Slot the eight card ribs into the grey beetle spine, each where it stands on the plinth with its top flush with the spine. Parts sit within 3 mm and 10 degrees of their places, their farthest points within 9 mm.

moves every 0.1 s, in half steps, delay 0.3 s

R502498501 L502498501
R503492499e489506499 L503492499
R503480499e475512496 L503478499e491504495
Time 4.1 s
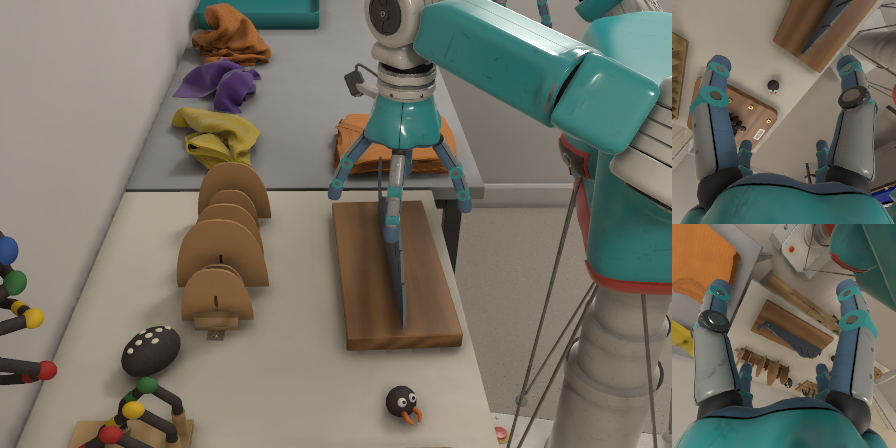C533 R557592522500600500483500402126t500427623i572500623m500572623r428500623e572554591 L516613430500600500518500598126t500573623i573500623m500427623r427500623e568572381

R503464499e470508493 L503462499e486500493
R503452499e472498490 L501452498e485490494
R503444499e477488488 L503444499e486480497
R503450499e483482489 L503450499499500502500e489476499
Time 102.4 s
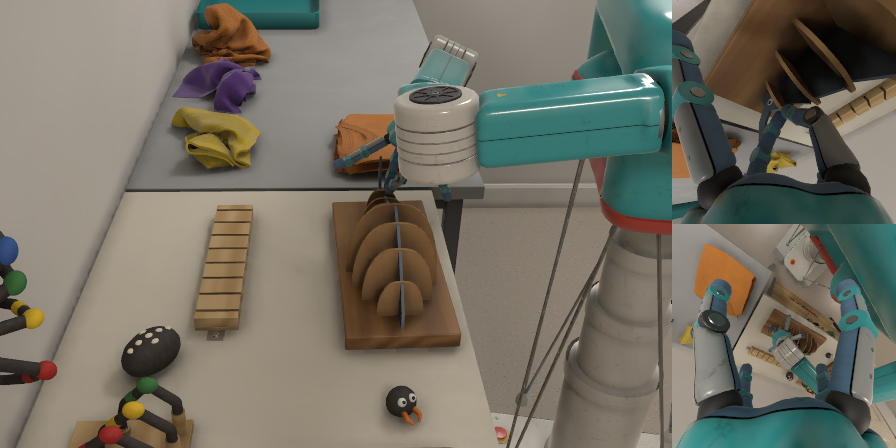C533 R570566537500600500482500402126t500427623i572500623m500572623r428500623e574536605 L521655509466594499505500400000t500504622i594500610m500495623r408500612e527598438

L501514498i496500503r498500498
L501510498
Li497500502
hold
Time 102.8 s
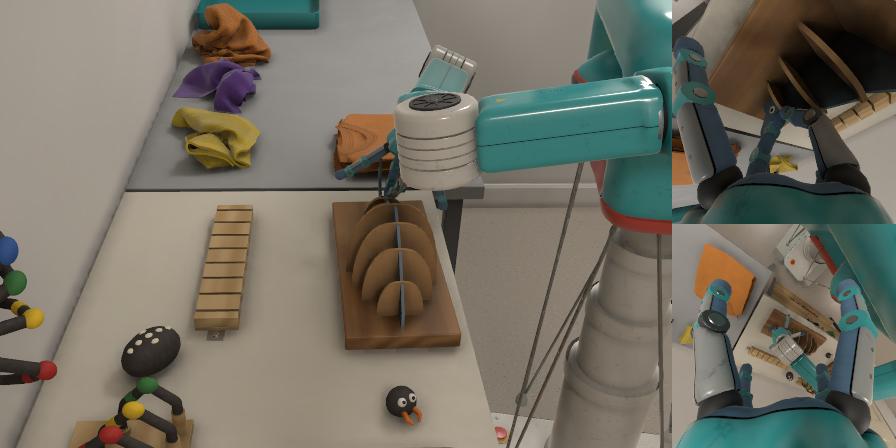C533 R570566537500600500482500402126t500427623i572500623m500572623r428500623e574536605 L521658509465594498505500400000t500503622i590500614m500495623r412500615e527599438

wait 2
L501500498t500499499i501500500m500508496r498500498
L501486498t500507501i505500497m500498498r495500496
L501458498t500515501i508500494m500488499
L506430501t500517501i508500494m500484500
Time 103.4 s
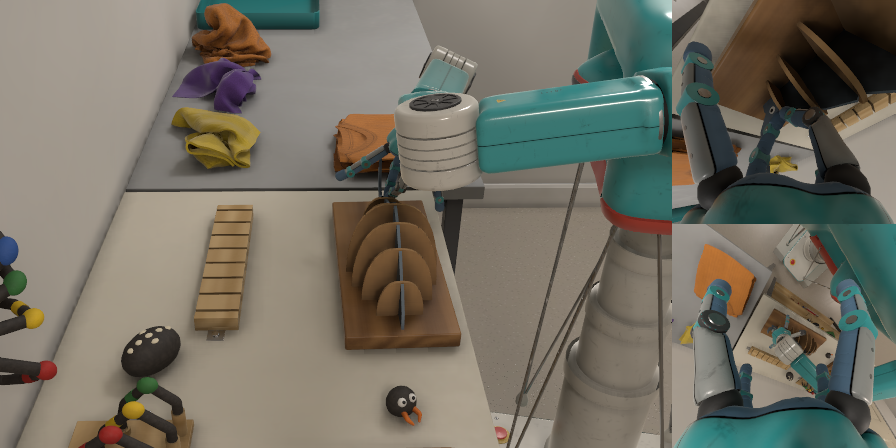C533 R570566537500600500482500402126t500427623i572500623m500572623r428500623e574536605 L521658509466594498505500400000t500503622i587500616m500494623r413500616e527599438

L515412501i506500495r495500496
L518402500
L521400502e498440508
Re500500500 L523404503e501426507
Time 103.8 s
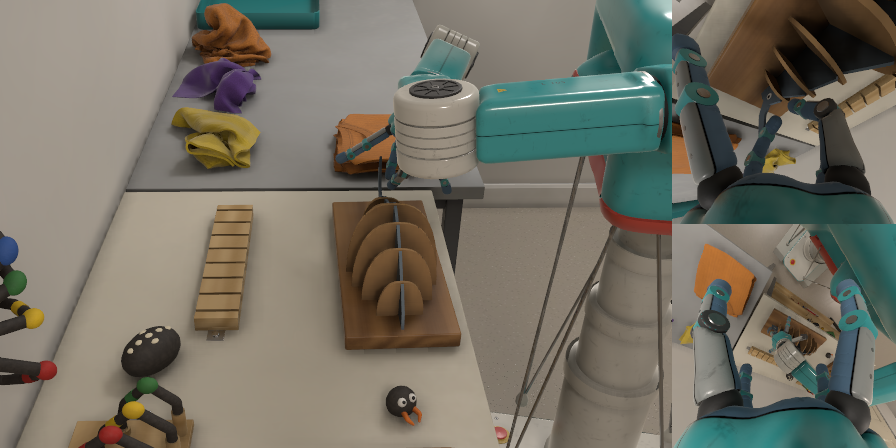C533 R570566537500600500482500402126t500427623i572500623m500572623r428500623e574536605 L522645509466594498505500400024t500520623i595500610m500482623r411500615e526592438

L524416501r497500497e504422505
L520432501e505440503
L513456500r496500497e505460503
L507476499e504472500
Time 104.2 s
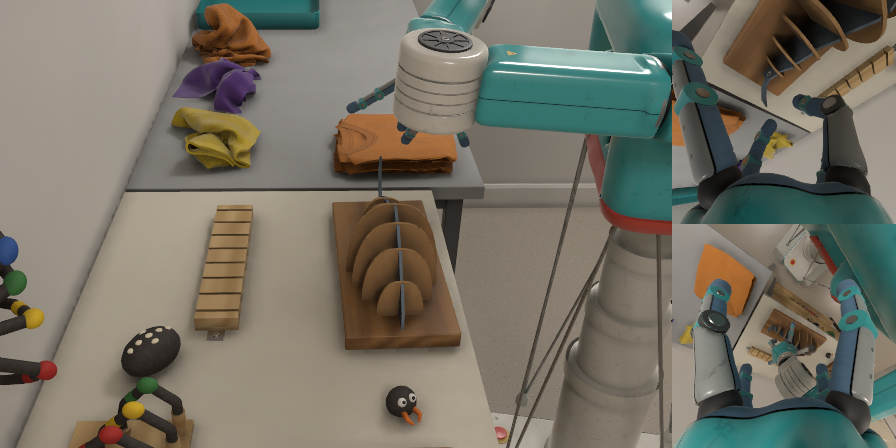C533 R570566537500600500482500402126t500427623i572500623m500572623r428500623e574535605 L526626509466594498505500400030t500522623i596500609m500479623r410500614e526577440

L504490500
Lr497500497
Lr497500497
Lr497500497
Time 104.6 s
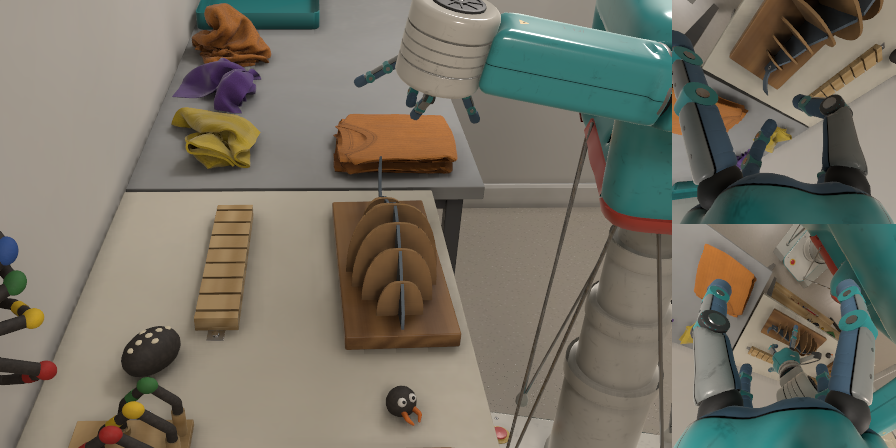C533 R570566537500600500482500402126t500427623i572500623m500572623r428500623e574535605 L528620509466594498505499400030t500522623i596500609m500479623r407500612e527571440

Lr498500498
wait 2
Lr498500498
Lr498500498
Lr498500498
hold
Lr496500497
hold
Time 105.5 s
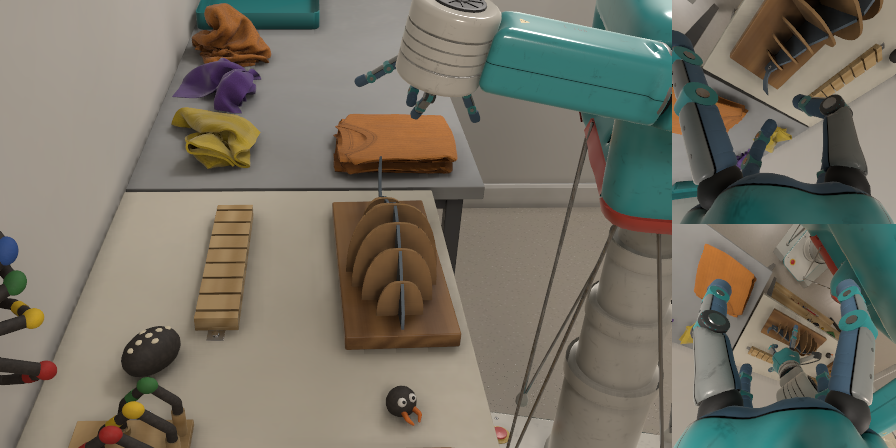C533 R570566537500600500482500402126t500427623i572500623m500572623r428500623e574535605 L528620509466594498505499400030t500522623i596500609m500479623r410500614e527571440

hold
Lr497500497
Lr497500497
hold
Lr498500498
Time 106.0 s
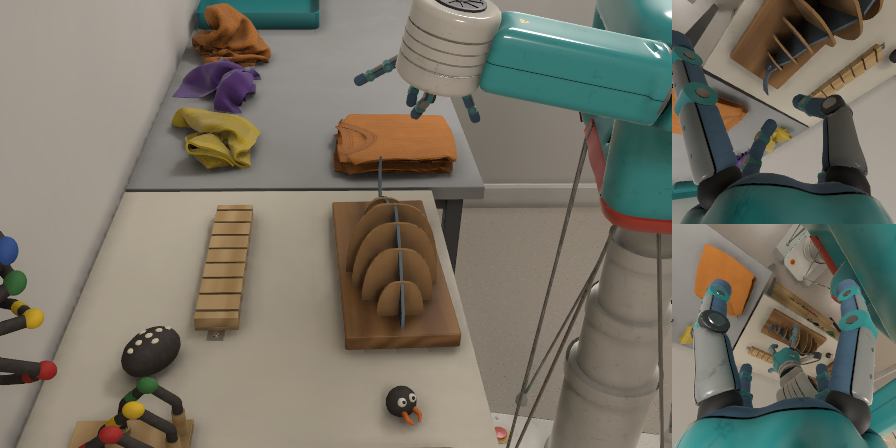C533 R570566537500600500482500402126t500427623i572500623m500572623r428500623e574535605 L528620509466594498505499400030t500522623i596500609m500479623r407500611e527571440

hold
hold
Lr498500498
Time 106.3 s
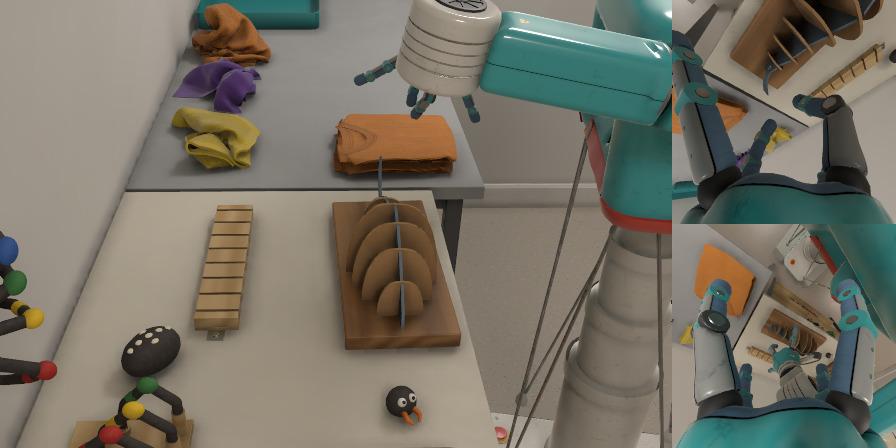C533 R570566537500600500482500402126t500427623i572500623m500572623r428500623e574535605 L528620509466594498505499400030t500522623i596500609m500479623r407500612e527571440

Lr496500496
done
